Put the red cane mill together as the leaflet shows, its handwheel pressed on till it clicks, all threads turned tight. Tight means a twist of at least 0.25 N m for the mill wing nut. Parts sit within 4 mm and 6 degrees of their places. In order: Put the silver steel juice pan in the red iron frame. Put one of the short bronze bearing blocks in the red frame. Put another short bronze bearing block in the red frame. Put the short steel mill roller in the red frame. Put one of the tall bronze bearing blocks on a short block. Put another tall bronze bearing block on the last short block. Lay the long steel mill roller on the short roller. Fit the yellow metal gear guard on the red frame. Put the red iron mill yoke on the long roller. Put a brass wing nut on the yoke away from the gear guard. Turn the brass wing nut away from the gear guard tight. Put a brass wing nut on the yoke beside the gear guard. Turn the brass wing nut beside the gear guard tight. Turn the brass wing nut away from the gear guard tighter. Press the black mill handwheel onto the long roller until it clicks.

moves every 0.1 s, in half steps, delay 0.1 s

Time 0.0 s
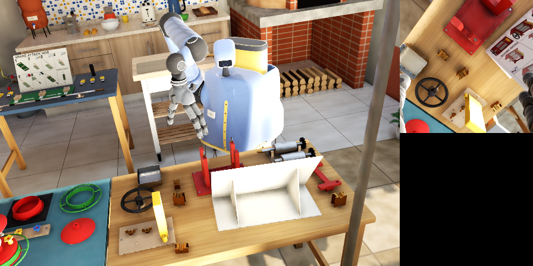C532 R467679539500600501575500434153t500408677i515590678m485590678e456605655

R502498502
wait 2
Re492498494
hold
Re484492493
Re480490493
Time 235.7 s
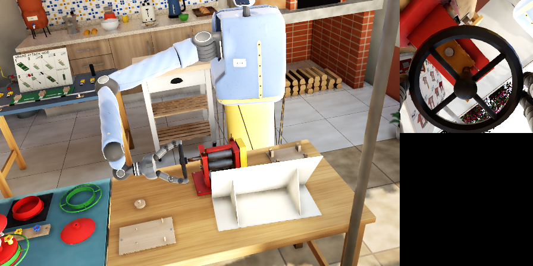C532 R455732552598503518489429570153t500410677i515587679m485587678e364672648

R514496504e499498496
R514496504
R515496505
R515496505
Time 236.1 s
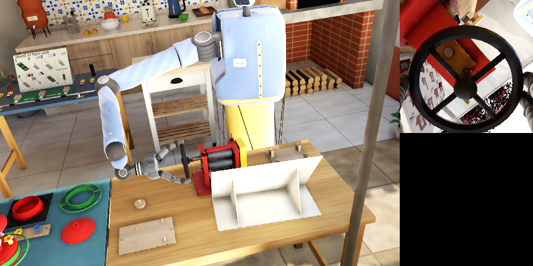C532 R457732552598503519489429570153t500410677i515587679m485587678e364672649

R514496504
R514496504
R514496504
R514496504
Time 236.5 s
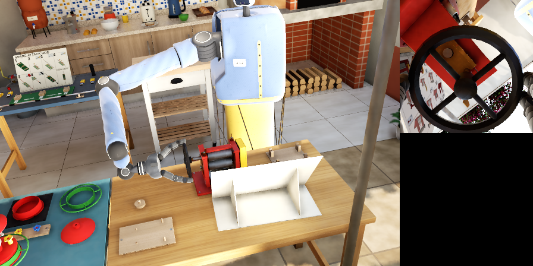C532 R460732553598503518489429570153t500410677i515587679m485587678e364673649

R515496505
R515496505
R517496505
R521496505
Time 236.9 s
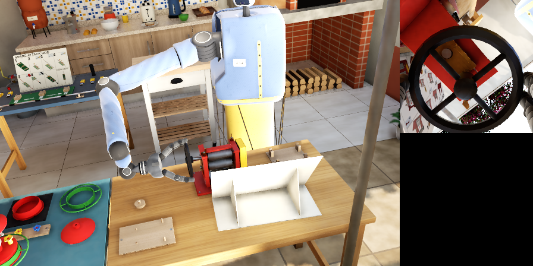C532 R461732553598502519489429570153t500410677i515587679m485587678e364674650

R503496503
hold
hold
hold
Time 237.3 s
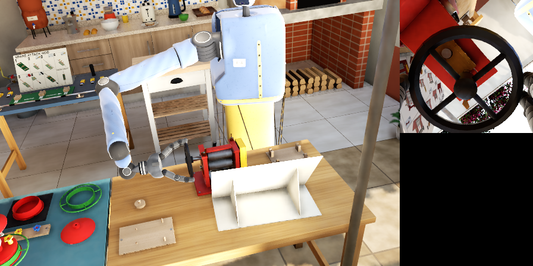C532 R461732553598502519489429570153t500410677i515587679m485587678e364674650

hold
hold
R500496500
R495498498
R493498498
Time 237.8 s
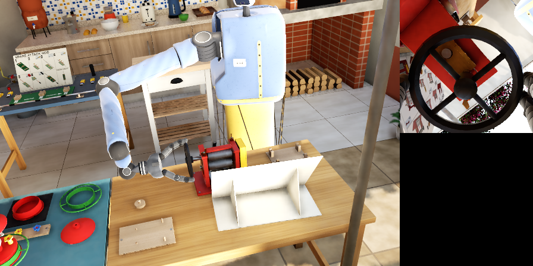C532 R461732553598502519488429570153t500410677i515587679m485587678e364673649

hold
hold
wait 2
R500498500500500500500t500519505i500486504m500485504
Rt500501500i500500501m500500501
